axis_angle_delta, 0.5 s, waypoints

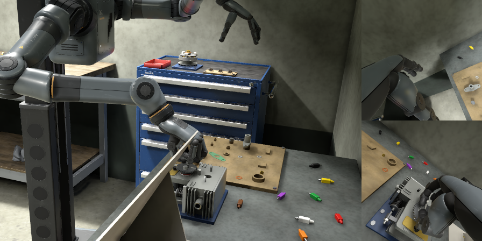R 475 -483 90, 6 2 -100, 98 -20 5, 0, tips 17 36 107, 25 57 109, 6 44 68, -13 40 59. L 606 -12 363, 0 0 -100, -100 0 0, 96, tips 17 13 122, 29 -106 123, 6 -107 125, -18 -107 121. Base. Camera 523 -1417 522, -7 95 -32, 99 9 4

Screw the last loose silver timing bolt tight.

right position: -0.2 -0.2 0.0; rotation: 0.00 0.00 -1.00 59.1; thumb: 0.1 0.6 -0.3; index: -0.1 -0.7 -0.3; middle: 0.0 0.0 -0.4; ring: 0.0 0.0 -0.1
left position: 0.0 0.0 0.0
base: 0.0 0.0 0.0
